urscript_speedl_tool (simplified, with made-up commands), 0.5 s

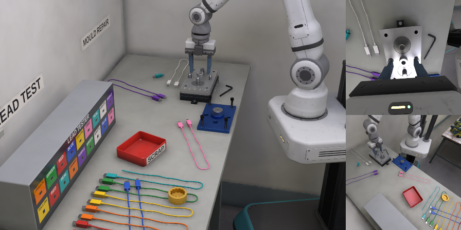R 100 790 1776, 1 100 -1, 97 -1 -24, 56. Camera 881, 0 49 87, 100 1 0

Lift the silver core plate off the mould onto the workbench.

speedl(in_tool([0.000, -0.002, 0.001, 0.00, 0.00, 0.00]), a=5)
rq_move(166)
